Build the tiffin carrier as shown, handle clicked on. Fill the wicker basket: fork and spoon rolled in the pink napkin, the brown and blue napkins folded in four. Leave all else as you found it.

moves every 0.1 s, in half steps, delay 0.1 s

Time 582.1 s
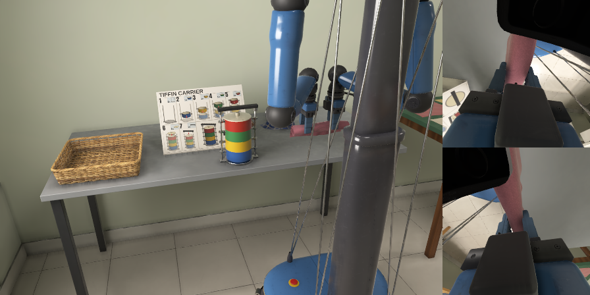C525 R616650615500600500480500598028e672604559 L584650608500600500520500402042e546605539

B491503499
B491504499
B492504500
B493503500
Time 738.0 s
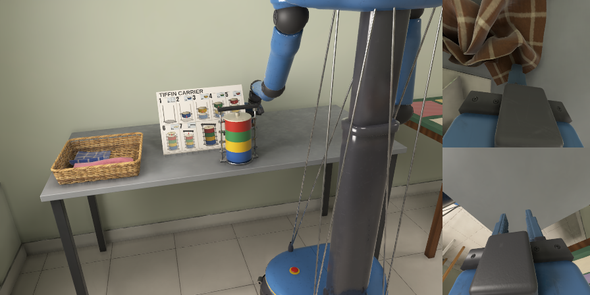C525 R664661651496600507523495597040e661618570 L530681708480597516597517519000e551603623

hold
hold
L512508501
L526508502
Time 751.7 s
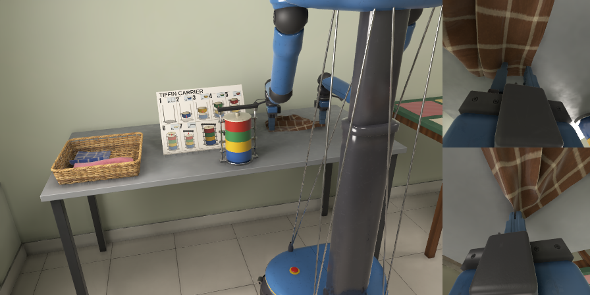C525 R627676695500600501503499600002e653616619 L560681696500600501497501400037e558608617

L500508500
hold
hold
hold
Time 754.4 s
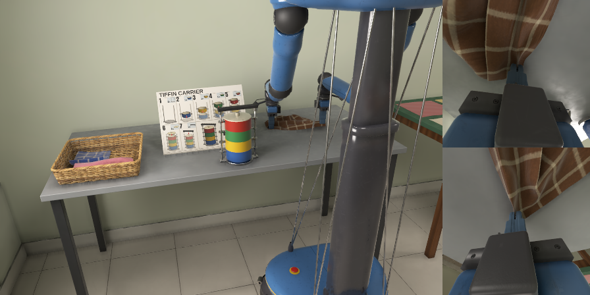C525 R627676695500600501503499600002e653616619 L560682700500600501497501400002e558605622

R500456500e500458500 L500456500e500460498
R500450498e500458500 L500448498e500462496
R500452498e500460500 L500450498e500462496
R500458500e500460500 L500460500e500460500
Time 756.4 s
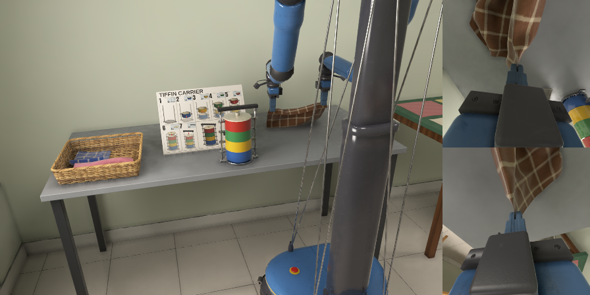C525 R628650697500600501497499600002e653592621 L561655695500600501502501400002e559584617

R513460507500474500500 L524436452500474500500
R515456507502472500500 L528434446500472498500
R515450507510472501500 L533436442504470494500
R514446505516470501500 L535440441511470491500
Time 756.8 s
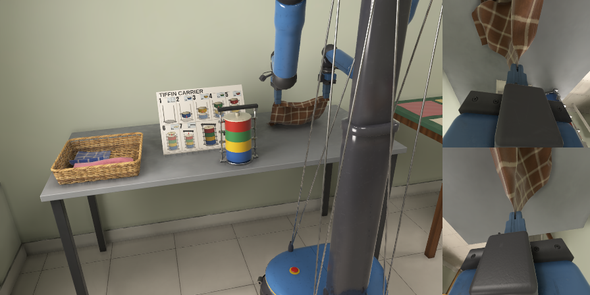C525 R631641699499600502478497597002e653592622 L567641685501600502522502402002e560590606

R514444503518470503500 L537442439515470489500
R514444503520470506500 L539444437517470487500
R512448501518470505500 L543448437517470487500
R510450501515470507500 L545450439517472487500
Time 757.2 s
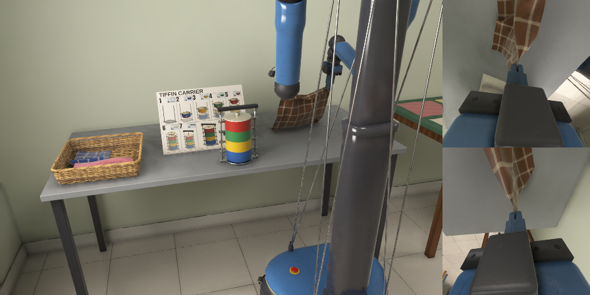C525 R634629700494599516457483589002e656594617 L575629671507599515544510411002e560595590

R510452501515470507500 L547452444517472487500
R510456501515470507500 L549456444517472489500
R508458499513470509500 L551458444515472491500
R504462494509470509500 L551462446514474495500
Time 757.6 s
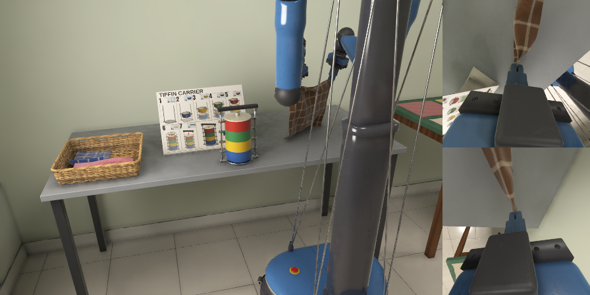C525 R636618700484596525439471574002e658595614 L585619658510595529563517424002e558597574

R505466492507472509500 L548466450512476497500
R504472494507474507500 L546472456510476497500
R502478494506478504500 L541478461506478496500
R500486494504482504500 L535484469504482498500
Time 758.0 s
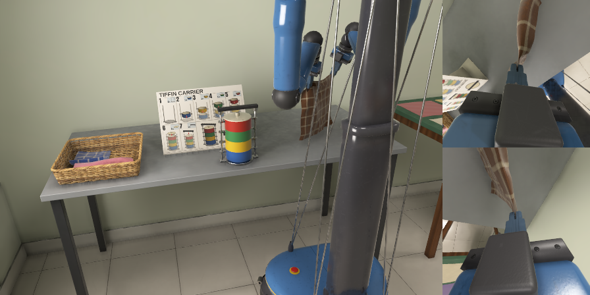C525 R637611699473593526427463558002e660595614 L596611647506592539576522439002e555598567

R500490496502488504500 L526492478504488500500
R500494498500492502500 L517496487502492500500
hold
hold
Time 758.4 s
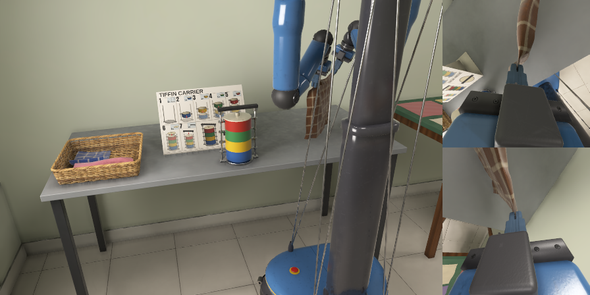C525 R637609698469592525423461551002e661595614 L601610643502591542581523446002e554598567

L500500500
R500500498
hold
hold
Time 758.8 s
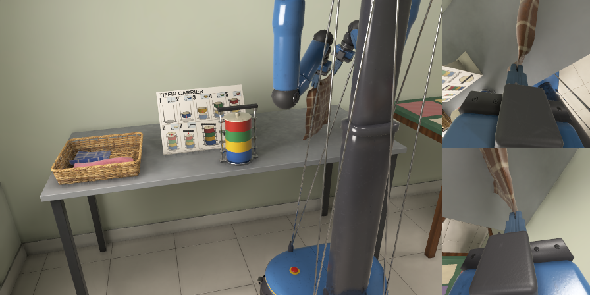C525 R637610698469592525423461551002e661595614 L601610643502591542581523446002e555598567

hold
hold
hold
hold
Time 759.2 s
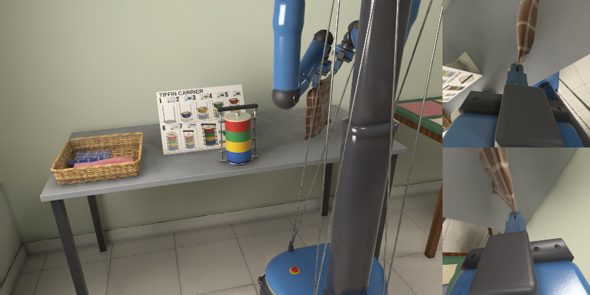C525 R637610698469592525423461551002e661595614 L601610643502591542581523446002e555598567

hold
hold
hold
hold
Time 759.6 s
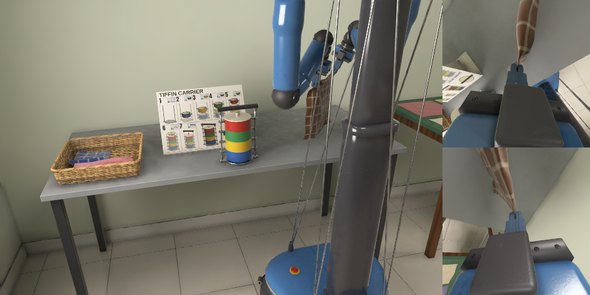C525 R637610698469592525423461551002e661595614 L601610643502591542581523446002e555598567

hold
hold
hold
hold
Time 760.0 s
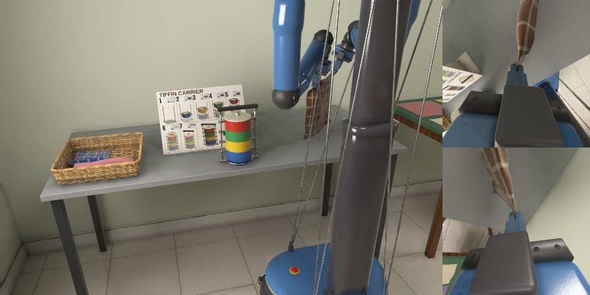C525 R637610698469592525423461551002e661595614 L601610643502591542581523446002e555598567

hold
hold
hold
hold
R500508504500500496500 L500506504496498500500
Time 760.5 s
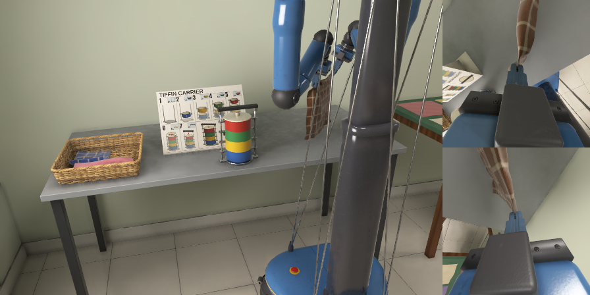C525 R637610698469592525423461551002e661595614 L601610643502591542581523446002e555598567

R499518510501500490500 L497516510492498501500
R493524515499502486500 L493522515488498505500
R484528521499504486500 L486528519485496507500
R476532526499502486500 L476532526485496507500
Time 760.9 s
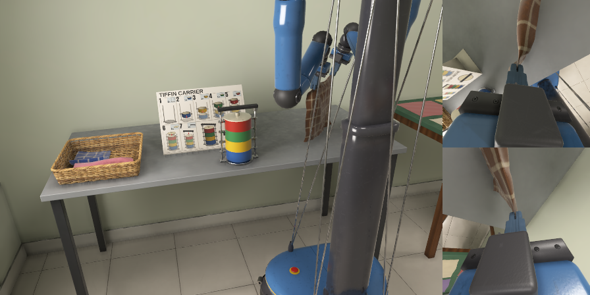C525 R636613699475594524422466552002e660594615 L600613645500593536581521446002e557598569

R470532530499502488500 L468534529486496505500
R459532533 L459532531488498505500
R451530534500500496500 L451530532489498507500
R447532534 L447532534487496507500
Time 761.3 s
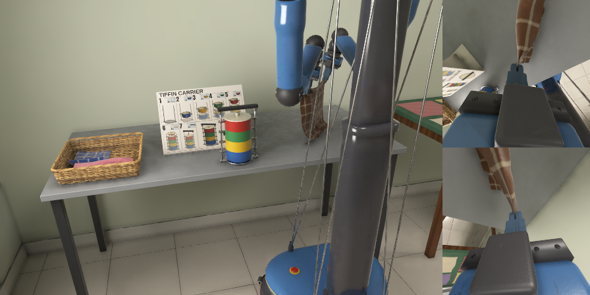C525 R628621707484596524420473554002e656593620 L592621652495597525582518445002e559597574

R445534534500500500500 L445534536485496507500
R447540536500500502500 L447540536483496509500
R447544536502500504500 L449546536485498509500
R449548534504500504500 L449548534491498507500
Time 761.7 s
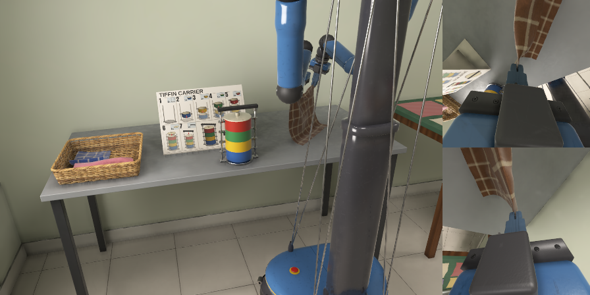C525 R616630715484596523420474554002e651590626 L580630660489599513582517445002e561597580

R449550534504500504500 L449550532496498504500
R451550532504500504500 L449550532
R453548530504500504500 L451550530
R458546527504500504500 L460548527
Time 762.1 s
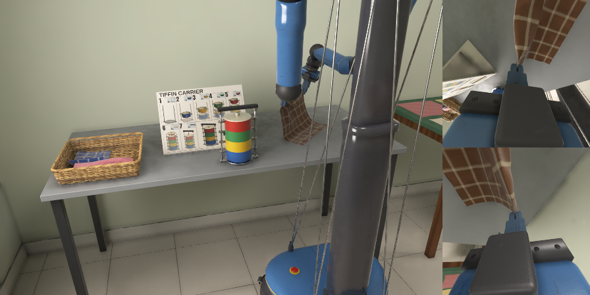C525 R605641722482595525420470553002e646586632 L569641668487599509582516445002e560596585

R464542523504500504500 L466542523
R477534516 L477532516
R487524509 L487522509
L496512502500500502500
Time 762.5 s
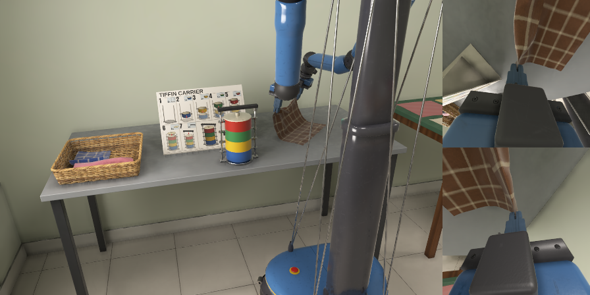C525 R599650727480594527421468553002e642582638 L562650672487599509582516445002e559596587

R500502498
L500498498
hold
hold
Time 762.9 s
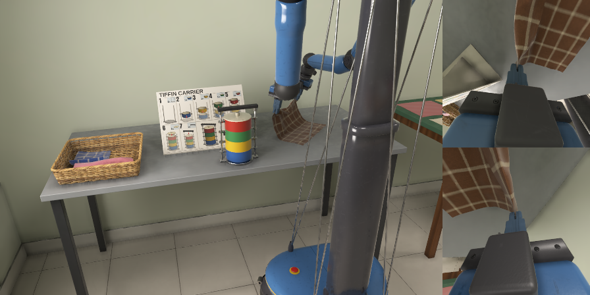C525 R598650727479594527421468553002e642581639 L562650672486599510582517445002e559596588

hold
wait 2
R500498500
hold
R500498500e502516498 L500498500e500514500
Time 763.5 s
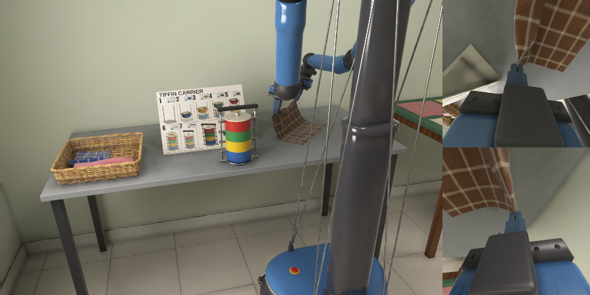C525 R598650727479594527421468553002e642581639 L562650672486599509582517445002e559596588

R500498500e502530496 Le500526502
Re502536494 Le500532502
Re502536496 Le500534504
Re502538498 Le500536504
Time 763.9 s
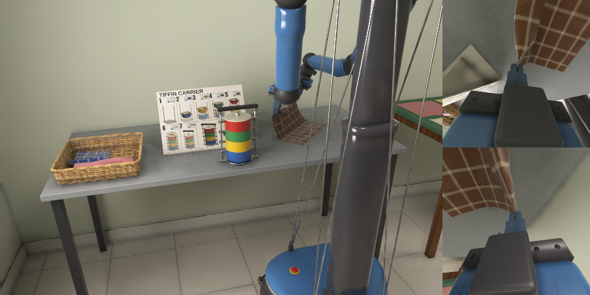C525 R598650727479594527421468553002e642586638 L562650672486599510582517445002e559600588

Re500536498 Le502534506
Re500530500 Le502530506
R500500500e500524500 L500500500e500524504
Re500516500 Le500516502
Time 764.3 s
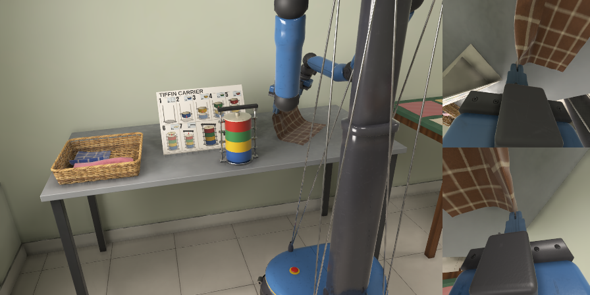C525 R598650727479594527421468553002e642594638 L562650672486599510582517445002e560608589

hold
hold
hold
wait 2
R502510494496498500500 L504510494498500496500
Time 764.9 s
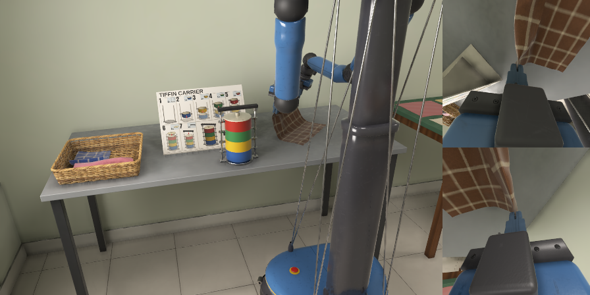C525 R598650727479594527421468553002e642596638 L562650672486599509582517445002e560610589

R509518487492498497500 L511518487496500494500
R522522478489498493500 L520522478495500492500
R535524469487498489500 L529524468493500489500
R545528462485498485500 L539528459489500485500
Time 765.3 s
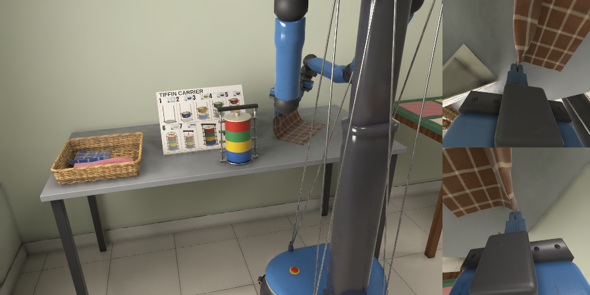C525 R600653725481595523420471553002e643596638 L563653671489599508582514445002e559610588

R552532456483500483500 L548532456487500481500
R556536454482500480500 L550534456487500481500
R558538457482500480500 L552538456487500481500
R553540460482500480500 L549540460487500481500
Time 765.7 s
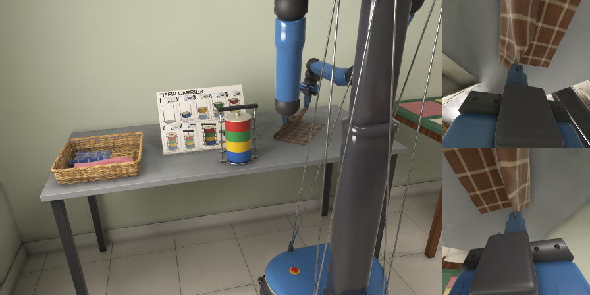C525 R611661715494599510417489555002e645598635 L574661661502600499583498444002e559611583

R551540464482500480500 L545540464489500483500
R542538471483500483500 L538538471493500489500
R530536478489500489500 L530536480496500494500
R515534489496500498500 L515534489502500502500
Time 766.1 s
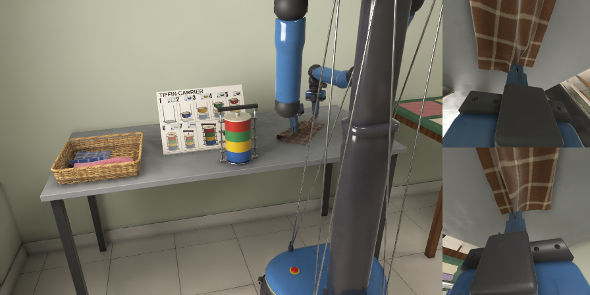C525 R622669707507600496417508555002e646598636 L584669653513599491582484445002e559611580

R502532498502500504500 L502532498507500509500
R496530504505500508500 L496530502509500513500
R494526504507500511500 L494528504509500513500
R494522504507500511500 L496522504509500513500
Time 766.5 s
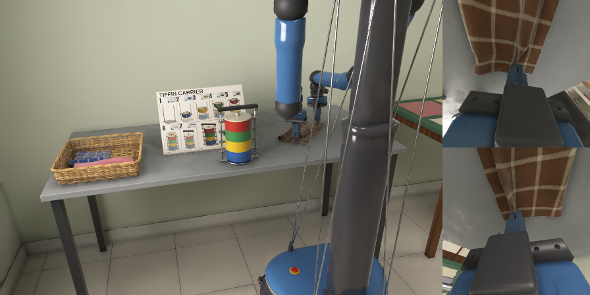C525 R624676706507600495417508555002e646598636 L585676652510599494583488445002e559611578

R496516504505500508500 L496516504509500511500
R498510502504500504500 L496510500505500506500
hold
hold
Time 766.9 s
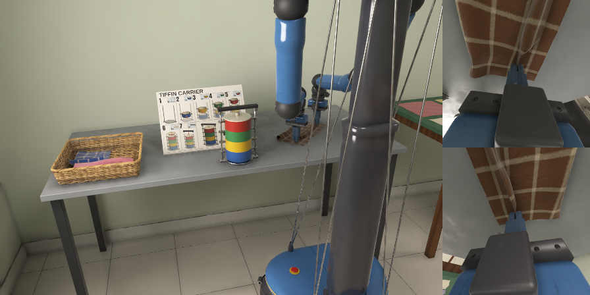C525 R623681707500600500417500555002e648599635 L584680652501600500583499444002e559611577

hold
L500500500500500502500
hold
R500504500 L500504500500500500500
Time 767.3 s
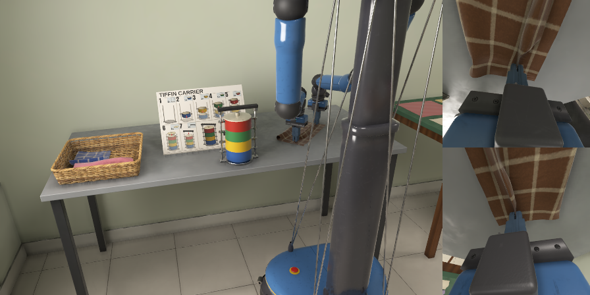C525 R623681707500600500417500555002e648600634 L584680652500600500583500444002e559611577

R500508500 L500508500498500498500
R500508500 L500510500
R500508500500500498510 L500508500500500500510
R500506498498500498507 L500504500500500500507
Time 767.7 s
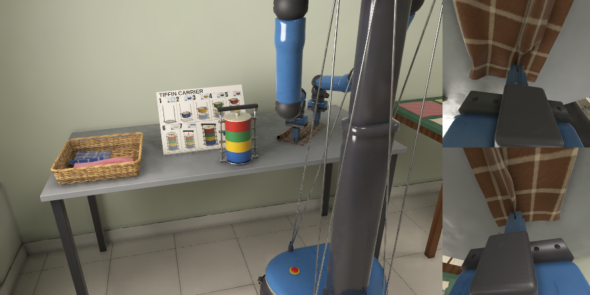C525 R623682707500600500417500555002e647599635 L584682652501600499583499444002e559611578

R502506498
L500504500
hold
R502506498500500500500
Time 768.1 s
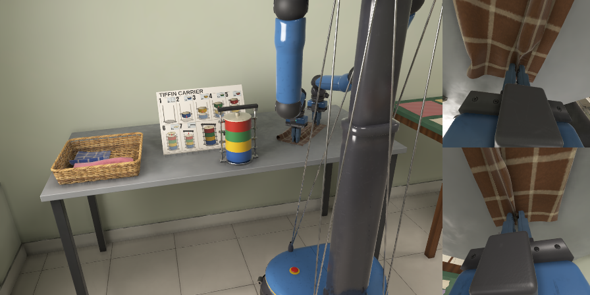C525 R623682707501600500417501555012e647599636 L584682652501600499583499444008e559611578

hold
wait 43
R500506498500500500506 L500504498500500500506
R502506496 L502504498
R506506496500500500512 L506504496500500500512
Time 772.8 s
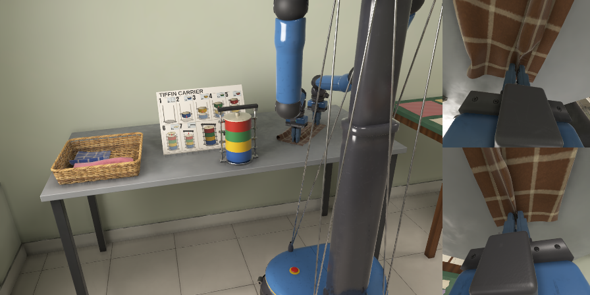C525 R623682707501600500417501555008e647599635 L584682652501600500583499444009e559611578

R508506495 L506504495
R509506493498500500506 L506504495500500500514
R509506493 L506504496
R506506495500500500506 L506504496500500498506
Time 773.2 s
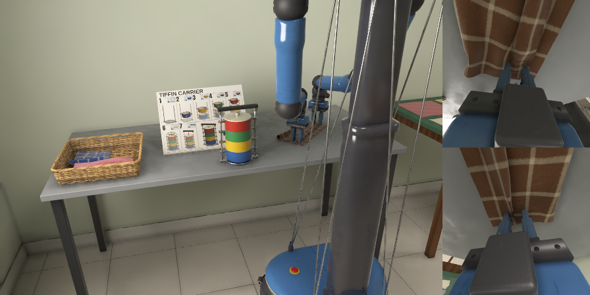C525 R624682706501600500417501555026e648600634 L585682652500600500583499444025e559611577

R506506495 L506504495
R509506493500500500506 L506504495500500500506
R509506493 L506504495
R509506493 L504504494
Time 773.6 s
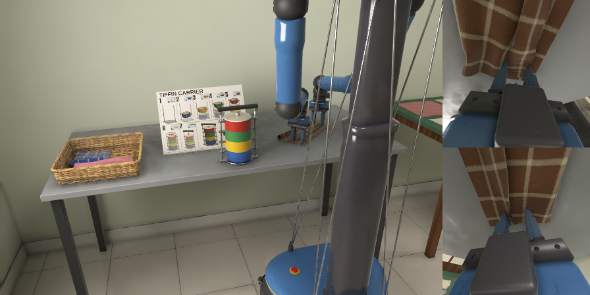C525 R625682706501600500417500555037e649601633 L587682651501600500583500444038e559611577

R506506495 L504504494
R506506495 L504504496
hold
L502504498
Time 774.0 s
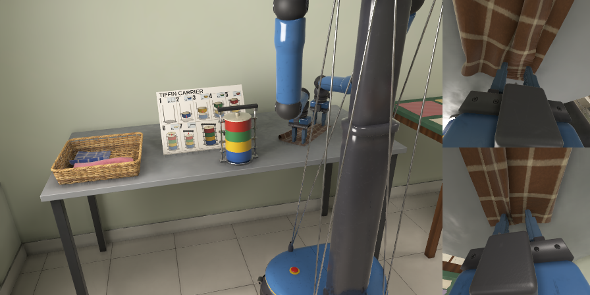C525 R626682705501600500417500555037e649601632 L588682650501600500583500444038e559612576

hold
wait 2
R502506498498500500500
R502506498496500498507
hold
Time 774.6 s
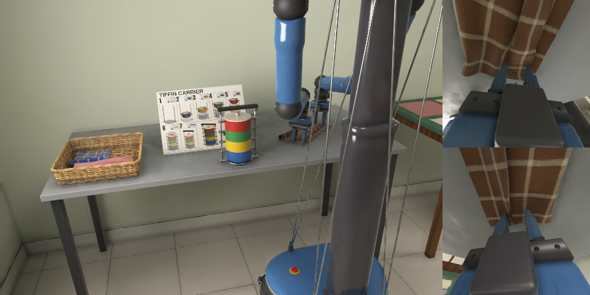C525 R626682705501600500417501555037e649601632 L588682650501600500583500444038e559611576

hold
hold
R502506498
hold
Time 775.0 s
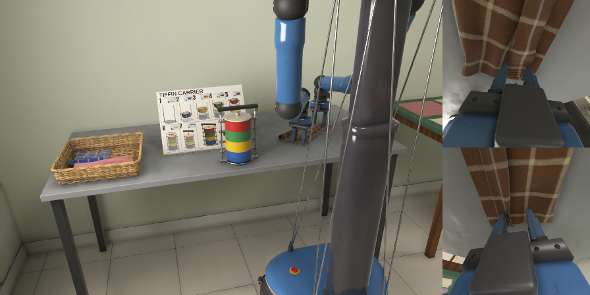C525 R626682705502600499417502555044e649601632 L588682650501600500583500444038e559611576

R502506498500500500506
R504506496
R506506496498500498506
R508506495
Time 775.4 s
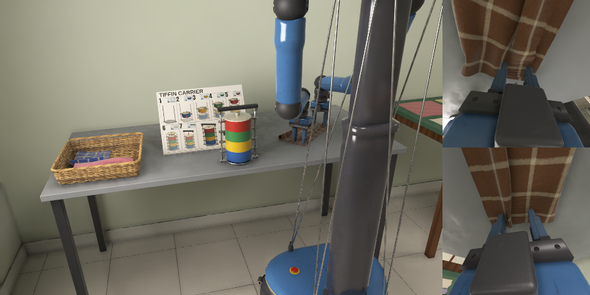C525 R627682705501600500417501555050e649601632 L588682650501600500583500444038e559612576

R506506495498500500504
R509506493
R509506493
hold
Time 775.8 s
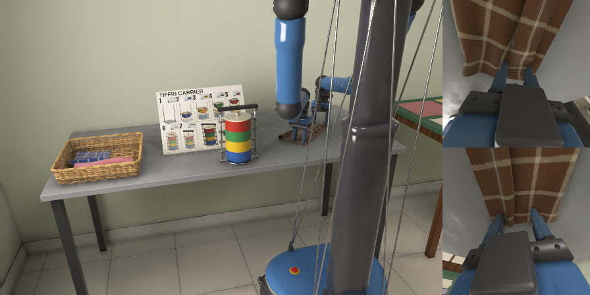C525 R627682704501600499417501555060e650602631 L588682650501600500583500444038e559612576

R506506495
hold
hold
hold
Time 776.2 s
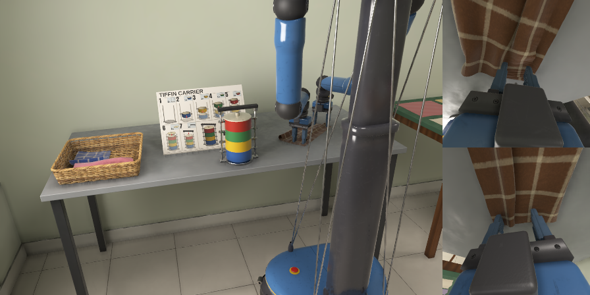C525 R628682703501600499417501555060e651602630 L588682650501600500583500444038e559611576

R502506496500500500500
R502506496502500502506
hold
hold
hold
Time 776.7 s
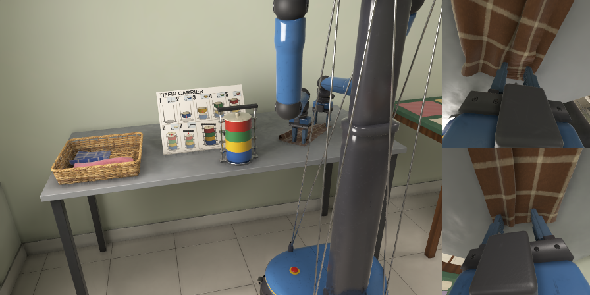C525 R629682703500600501417499555060e651603629 L588682650501600500583500444038e559612576

R500506498500500502506
R498506500
R498506500500500500506
R496506502
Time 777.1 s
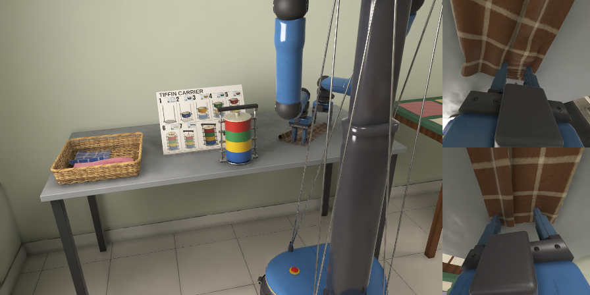C525 R628682703499600501417499555072e651603629 L588682650501600500583500444038e559611576

R494506504500500500506
R494506504
R494504504500500502506
R494504504
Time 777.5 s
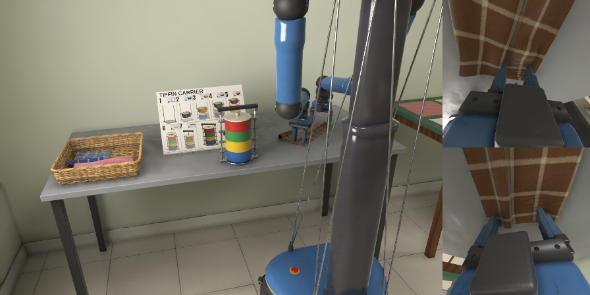C525 R627682704500600501417500555084e650602630 L588682650501600500583500444038e559611576

R494506504500500500503
R494506504
R494504502
R496504502500500502500
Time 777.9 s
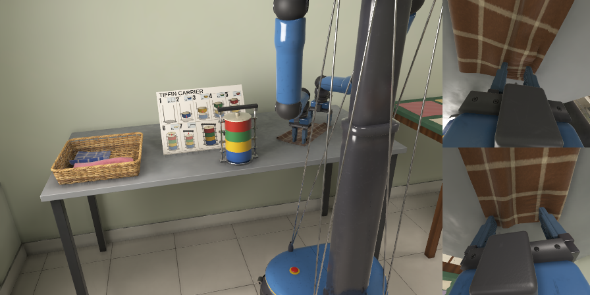C525 R626682705500600500417500555093e650601632 L588682650501600500583500444038e559611576

hold
R498506502
hold
hold
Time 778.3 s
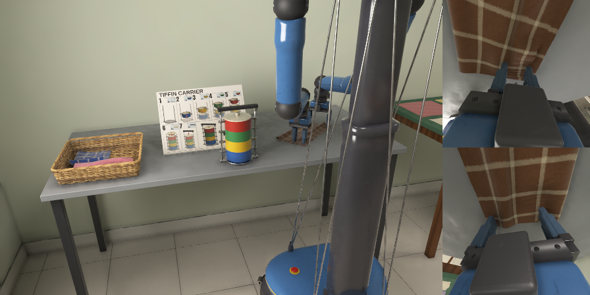C525 R626682705500600500417500555093e649601632 L588682650501600500583500444038e559611576

hold
R500498500 L500496498
R500488498 L500488498
R500474500 L500474500
R500462498500502500500 L498462500
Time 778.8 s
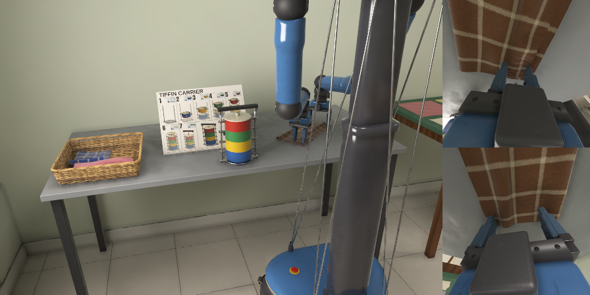C525 R626681705499600500417499555093e649601632 L588681650501600500583499444038e559612576

R507460491498512500500 L491460507500510500500
R514464481498522500500 L483464517500522500500
R518472475498530502500 L478472528502530500500
R519482469498534502460 L475482536502534500503
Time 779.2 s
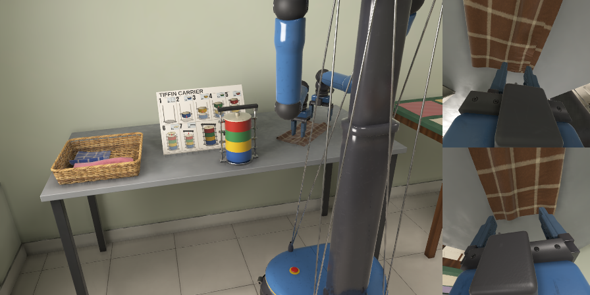C525 R627673703499600500422500562093e651603628 L586673652501600500578499438038e559612576

R517486467498536502460 L477486538502536500500
R513486465498536504460 L481484539500536500500
R511486465496534504500 L485484539500536500500
R507488462496534502500 L487486539502536500500
